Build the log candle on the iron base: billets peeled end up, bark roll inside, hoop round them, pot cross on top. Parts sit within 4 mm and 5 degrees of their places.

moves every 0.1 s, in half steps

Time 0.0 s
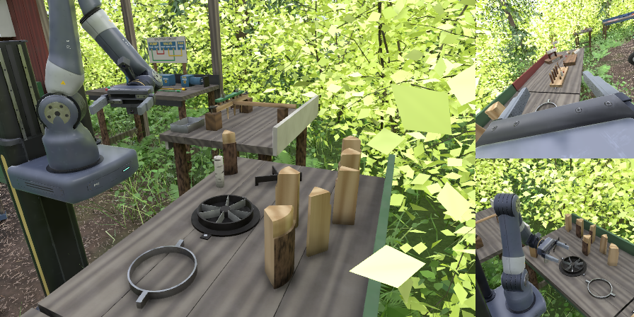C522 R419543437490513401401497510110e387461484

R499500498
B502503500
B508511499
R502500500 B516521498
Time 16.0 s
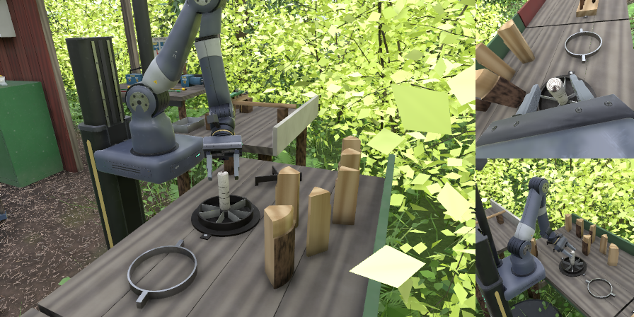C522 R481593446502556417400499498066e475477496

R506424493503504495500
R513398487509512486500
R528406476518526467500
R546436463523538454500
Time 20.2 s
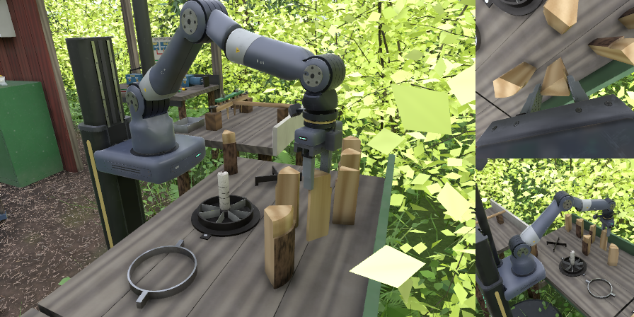C522 R535578407500600501570500572051e475495458

R463388524500464500500
R445384534500446500500
R435388542500434500500
R429400547500428500500
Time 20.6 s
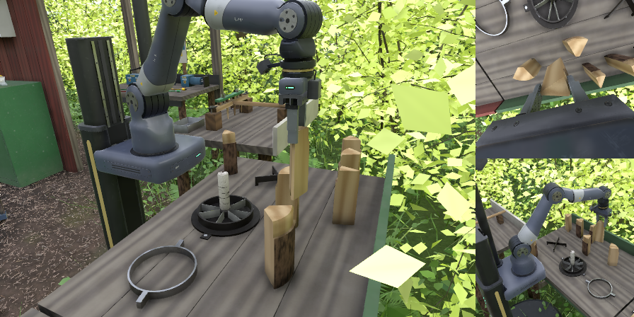C522 R525556413500600501540499591051e464479468

R429418547500428500500
R430452545501428502500
R427476547500426502500
R428494545500428500500
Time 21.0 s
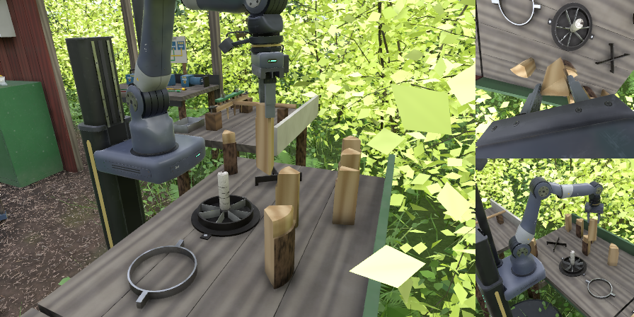C522 R508545425500600501480499598051e450468479

R427496547500428500500
R429498547500428500500
R429498547500428502500
R428498545500428502500
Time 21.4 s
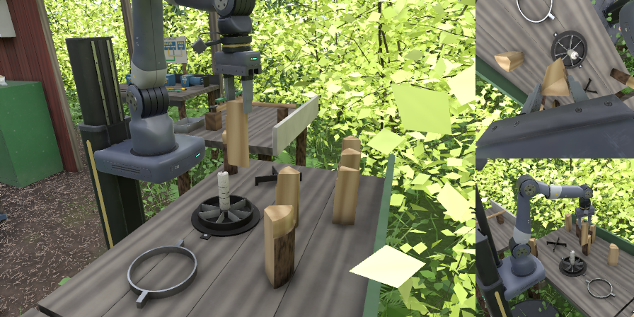C522 R493545435500600501432500573051e437461490

R430500545500430500500
R430502545502430500500
R430506545500432502500
R435530542500436502500
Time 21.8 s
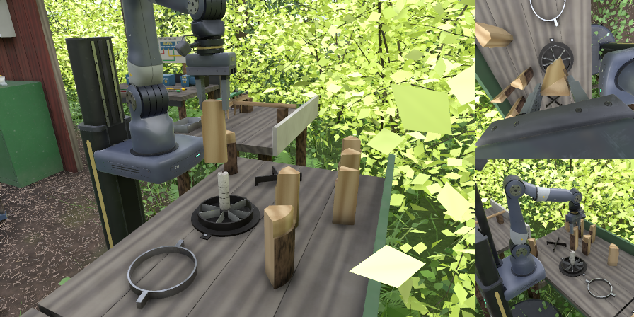C522 R477547445500600500405500530051e426458501

R442558538500444500500
R459588525502460500500
R478608513502478500500
R493610504
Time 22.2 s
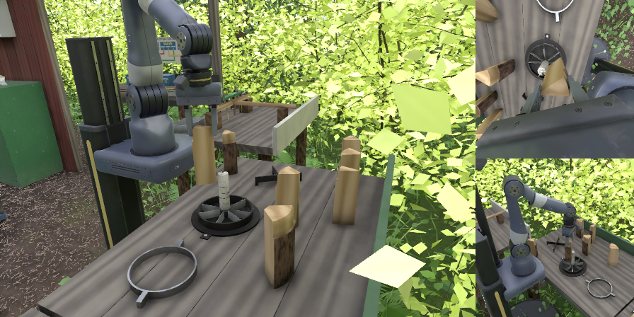C522 R470567450500600502400500505051e425458501

R498596501500498500500
R498566501
R498536500
R500520500
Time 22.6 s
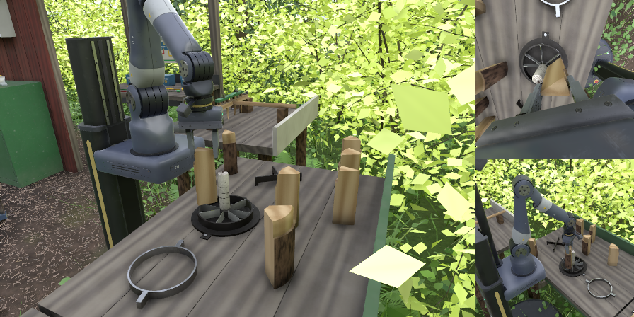C522 R470580450500600502400500504051e432460493

R500518500
R500514500
R498508500
hold
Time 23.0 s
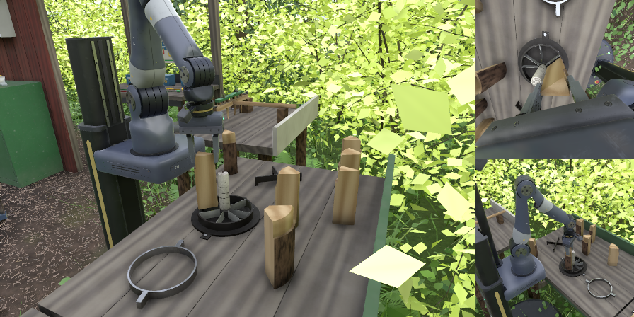C522 R470583450500600501400500504051e434461491

hold
R500498500
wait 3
R500500500
R502504499500500502500
R504506499
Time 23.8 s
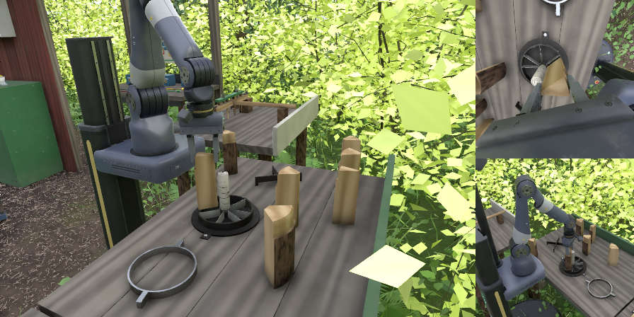C522 R470583450500600501400500505051e435461490

R504504499
R502506499
R500508500
R500510500
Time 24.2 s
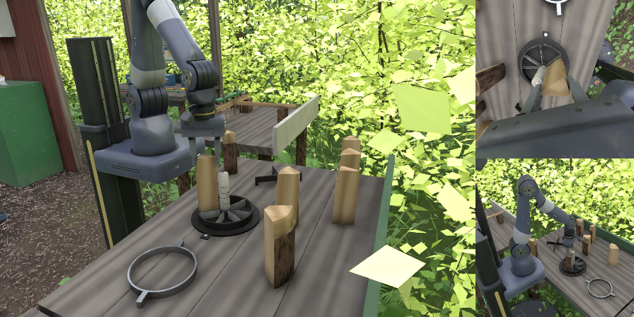C522 R471585449499600501400499504051e436461489

R500510500
R500510502
R498510501
R498510500
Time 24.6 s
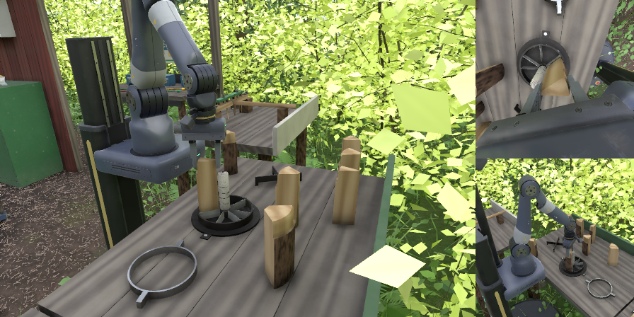C522 R471587450499600501400499504051e437462487

R500510500
R500510500
R500510500
R498508500
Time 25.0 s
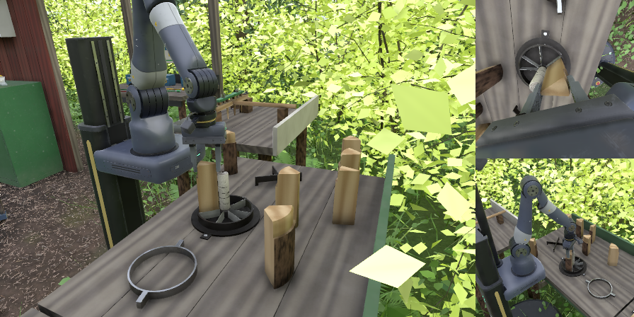C522 R471590449499600501400499504051e439463485

hold
hold
hold
R500498500
hold
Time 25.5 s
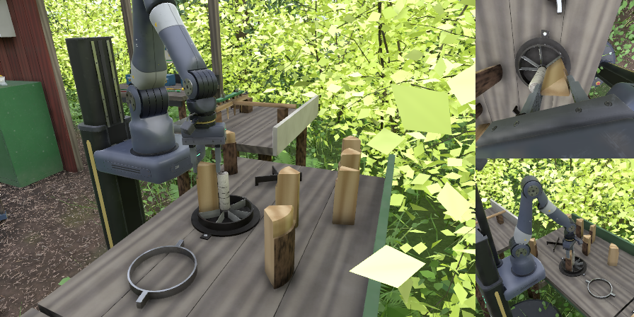C522 R471590449499600501400499505051e439463485

hold
hold
R498500500500500500510
hold
hold
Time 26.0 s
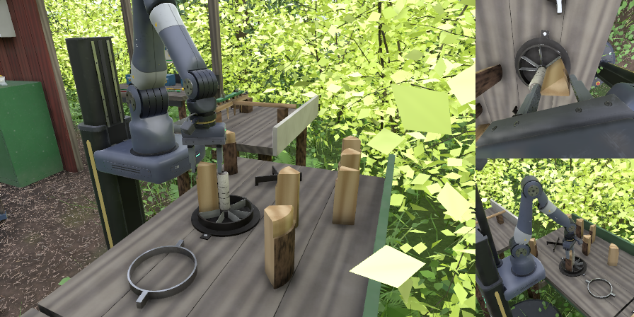C522 R471590449499600501400499504060e439463485

hold
R500498500500500500505
R500488500
R500472500
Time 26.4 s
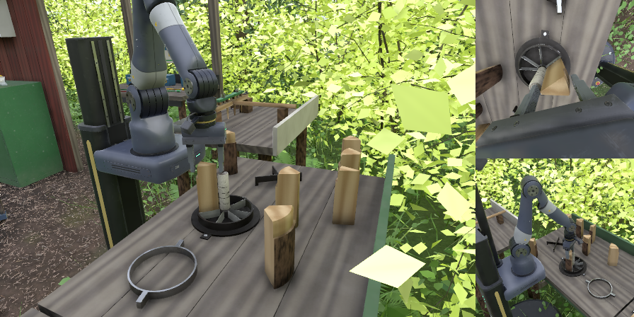C522 R471589449499600501400499504066e439462486

R504452511498506500500
R509432531498516500500
R516442565500534500500
R522472600502552499500
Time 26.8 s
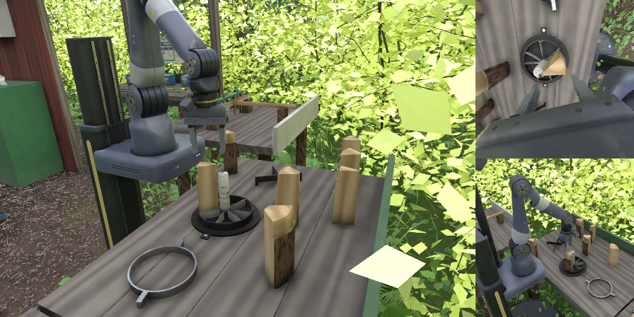C522 R473577457499600500402499518066e430459497

R524494619502560499500
R523500629502562500500
R522500633502560500500
R520500632502556500500
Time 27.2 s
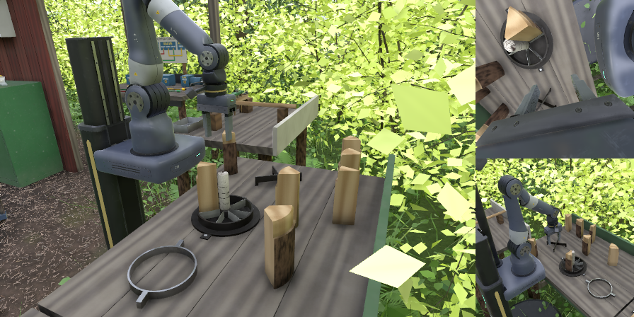C522 R477576480499600500416499554066e423458505

R516504633502554500500
R512508634502552499500
R511512630502552499500
R508518625502552500500
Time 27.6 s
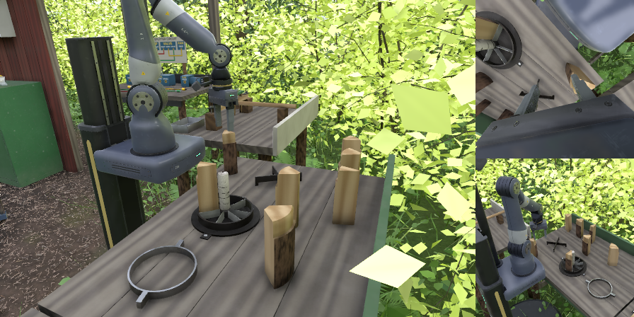C522 R480578511499600499448500586066e423458507

R506522604502544500500
R503522573502530499500
R502516537502516499500
R499510514
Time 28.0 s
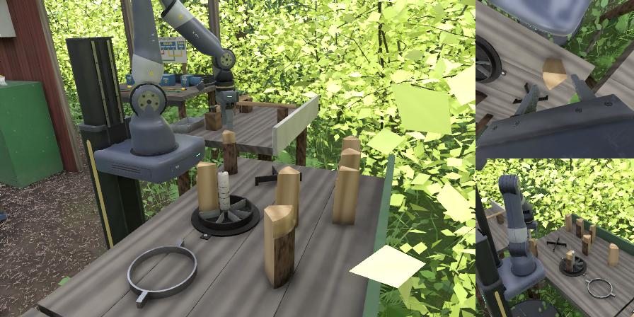C522 R481582527499600499470501595066e430459510

R500506502502502500500
hold
hold
hold
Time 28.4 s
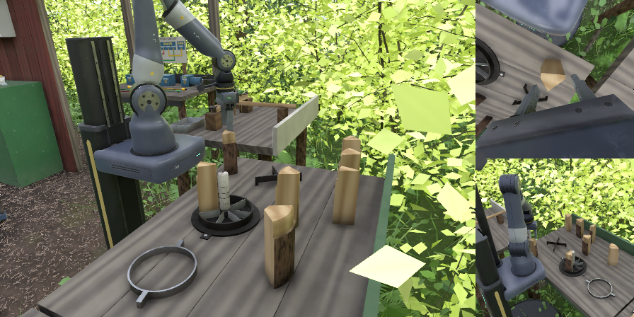C522 R481582528499600500471500596066e431459511

R499508496
R497518493502500500500
R497532495
R499540498
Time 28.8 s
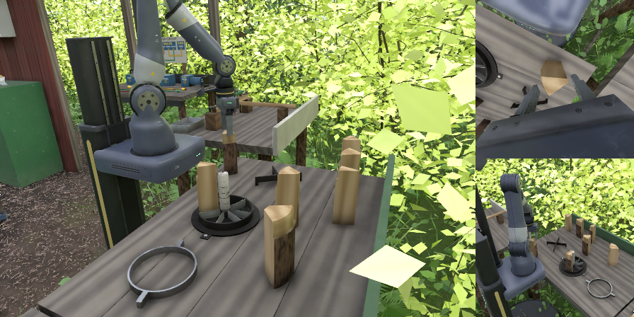C522 R481588527498600500471499596066e435459512

R498534500
R498522500500500500474
R499512498
hold
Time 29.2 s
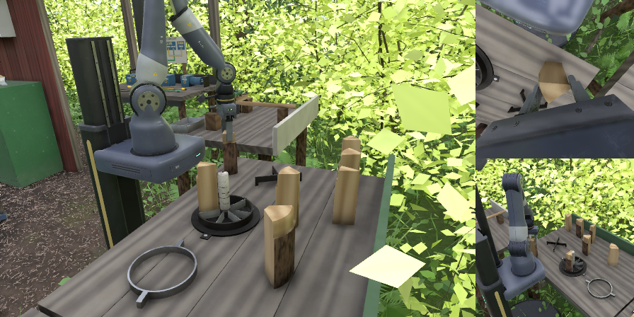C522 R481592527498600500471499596052e441461514

hold
R500498500
hold
R500498498500502500500
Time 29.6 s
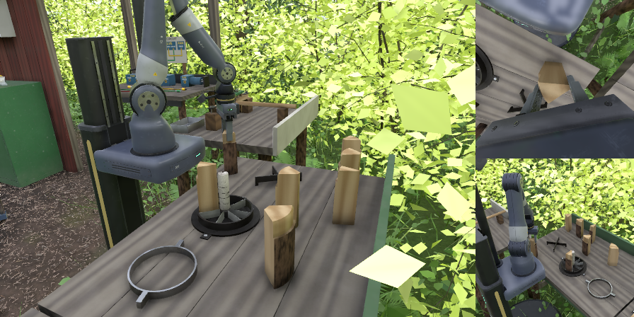C522 R481592527498600500471499596051e441461514

R499494494500508500500
R501486488500518498500
R502468474500542498500
R503454462500564500500
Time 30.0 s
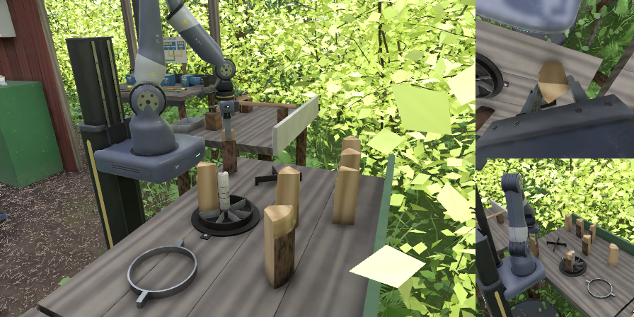C522 R481587523499600501494499600051e437460511

R503448453500576500500
R503450451498580500500
R504464449498582500500
R504480449500582500500
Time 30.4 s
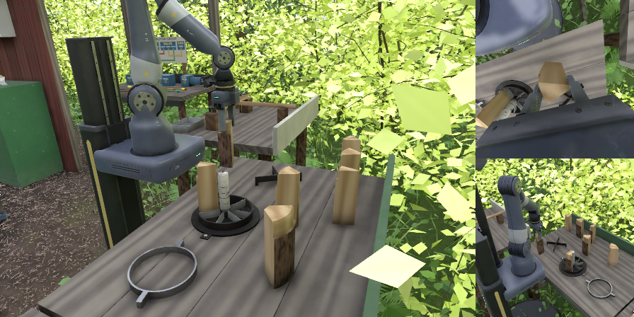C522 R482579514499600500546500589051e426458507

R504492449500582500500
R504498449500582502500
R504500449500584502500
R504500449498584500500
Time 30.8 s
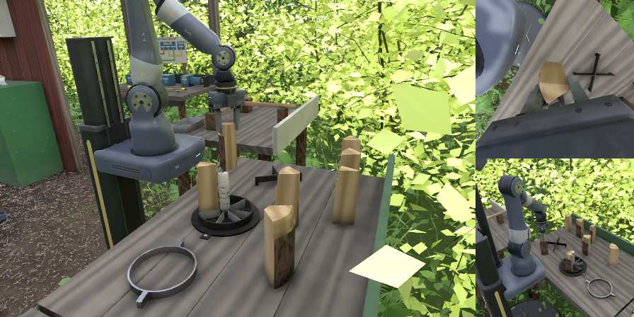C522 R483578504498600501589501545051e426458506

R502498449498582500500
R501498451500582500500
R503500451500582500500
R504500449498582500500
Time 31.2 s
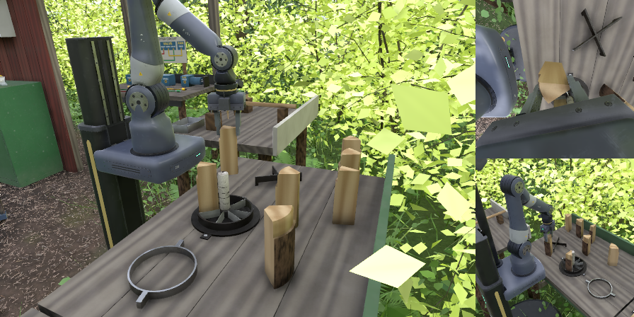C522 R484578492499600501597501476051e428458505

R504498449498580500500
R502498449500580500500
R504498449500580500500
R503500451500580500500
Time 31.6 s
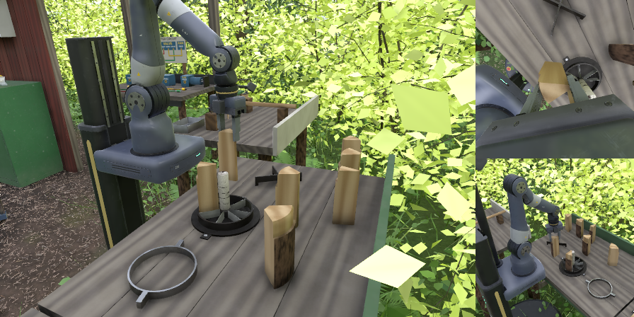C522 R485578481499600501566501425051e431459502

R501500451498578500500
R504498449498578500500
R504498449500578502500
R503500451500578500500
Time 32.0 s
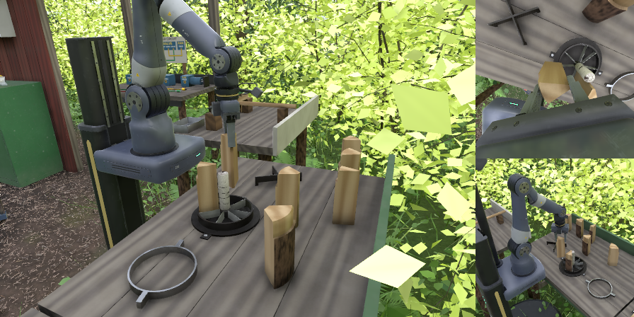C522 R486578470499600501512501401051e435460499

R501500451500576500500
R501498453500572500500
R501500459500562500500
R501504467498548500500
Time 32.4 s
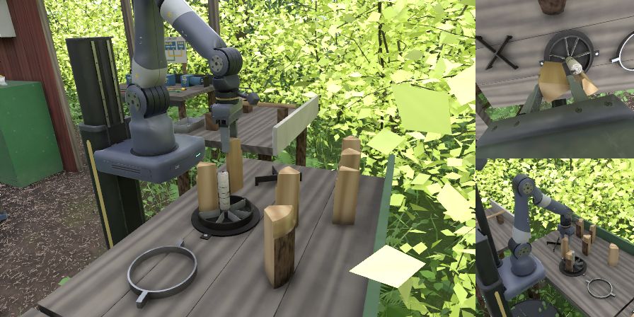C522 R487578461499600501463501407051e438461495

R500506482498526500500
R499508494500510500500
R498512500
R500516502
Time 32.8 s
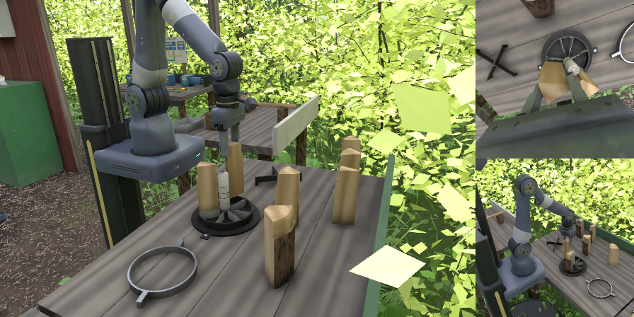C522 R487581459499600501455501411051e440461493

R500514500
R500508500
R498502500
hold
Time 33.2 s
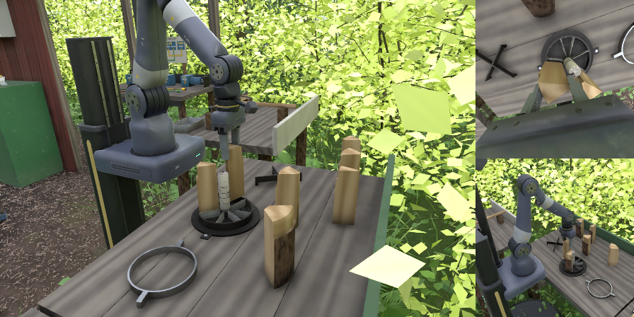C522 R487583459499600501456501410051e441462492

hold
hold
R498502500
R499504498500500502500
R497506495
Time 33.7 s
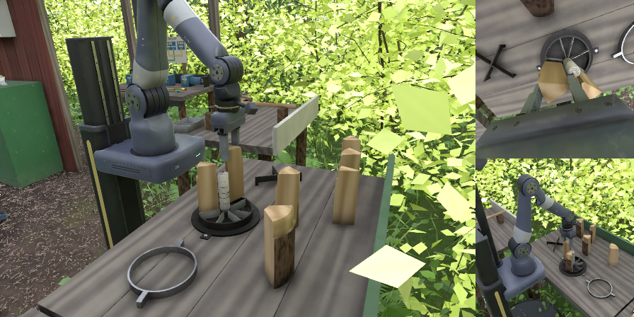C522 R487584459499600501455500410051e442462491

R497506495
R497506495
R499508498
R498510500
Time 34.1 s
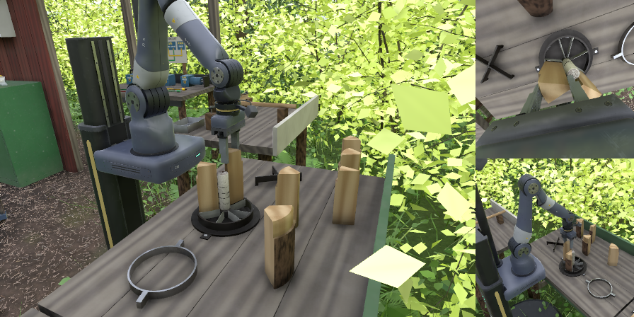C522 R486585458499600501456500410051e443463490

R500510502
R500510500
R498510500
R498510500
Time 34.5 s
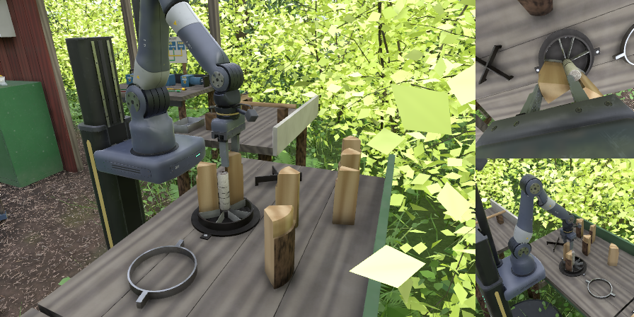C522 R486588458499600501456500410051e445463489

R500510500
R500510500
R498510501
R498506501
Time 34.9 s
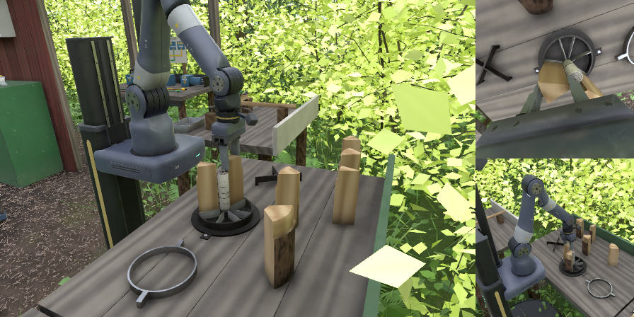C522 R486590459499600501455500410051e446464487

hold
hold
R500500498500500500510
hold
R498500500
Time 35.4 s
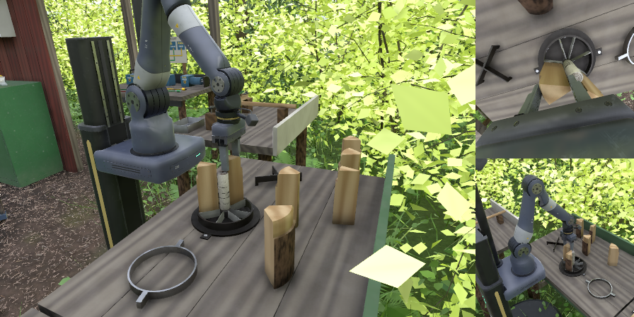C522 R486591458498600501456500410060e447464487

hold
R498496500500500500505
R500486500
R502470499
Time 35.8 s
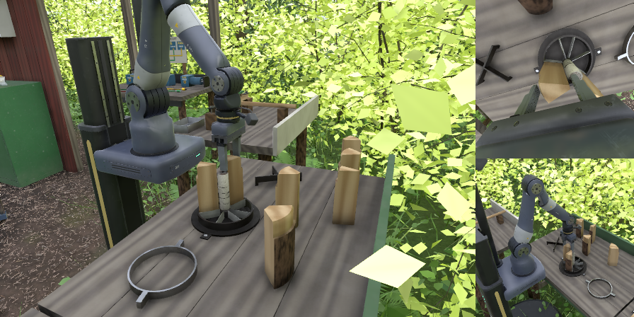C522 R486589458498600501456500410066e446464488

R512446493500488500500
R524432485500472500500
R543450473500450500500
R562476463500430500500
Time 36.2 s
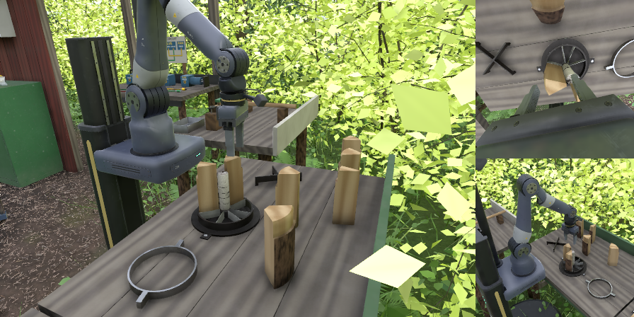C522 R492578455499600500475500403066e442462491

R574494458502420500500
R576500456502418499500
R576502454500418498500
R574504456500418498500
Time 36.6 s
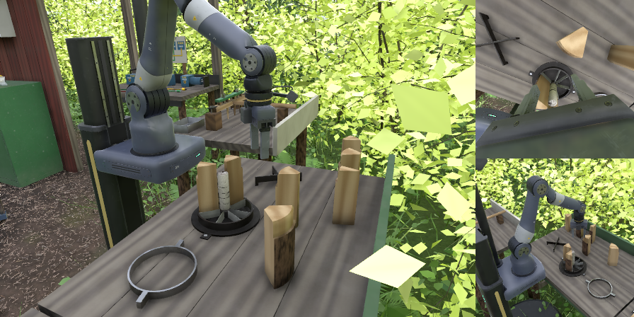C522 R508577446499600501535501406066e454468483

R574510456500418500500
R569518459500424500500
R552520469500442498500
R536520480499460498500
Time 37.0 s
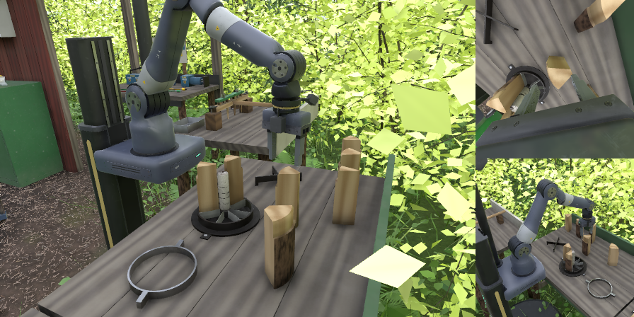C522 R523580437498600502579502438066e465476476

R517512490499480498500
R503506497
hold
R498500501500500500500
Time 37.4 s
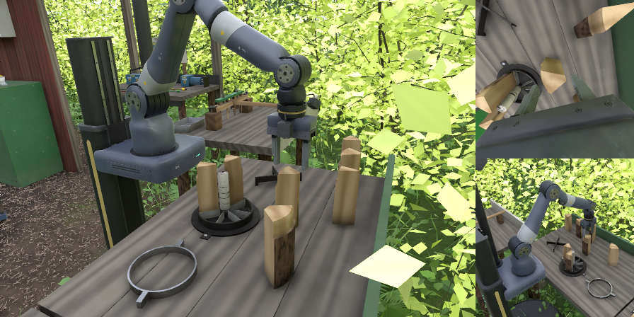C522 R525582436499600501584501445066e467478475

hold
hold
R496506501
R493516503500502500500
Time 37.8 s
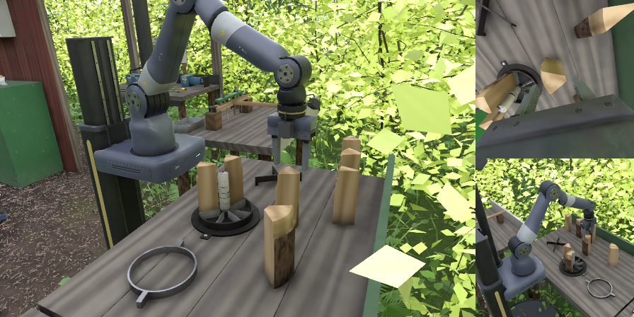C522 R525583436499600501584501446066e468478475

R494528501
R496536501
R498532501
R498522501500500500474
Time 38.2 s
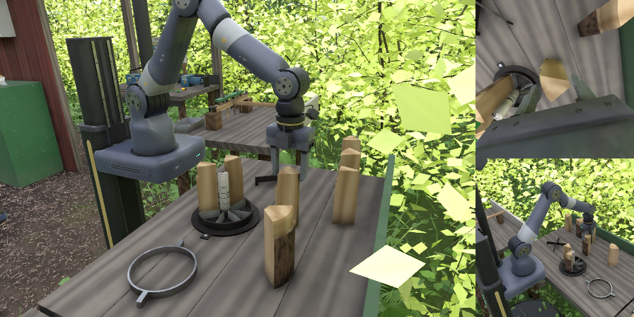C522 R525590436499600501583501445066e470481473

R498510500
hold
hold
hold
